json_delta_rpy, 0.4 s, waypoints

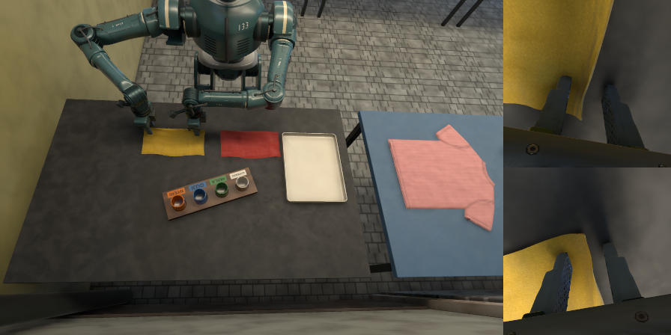R 375 -324 813, 0 -1 -100, -100 2 0, 33. L 375 -123 813, 1 0 -100, -100 2 -1, 32. Base. Camera 995 28 1796, -41 8 -91, 1 100 8

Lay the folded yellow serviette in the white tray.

{"right": {"position": {"x": 0.3, "y": 0.0, "z": -4.0}, "rotation": {"roll": -0.1, "pitch": 0.4, "yaw": 0.0}, "grip": 0.23}, "left": {"position": {"x": 0.1, "y": 0.0, "z": -5.0}, "rotation": {"roll": 0.0, "pitch": 0.3, "yaw": 0.0}, "grip": 0.22}, "base": {"forward": 0.1, "left": 0.0, "turn_left": 0.0}}
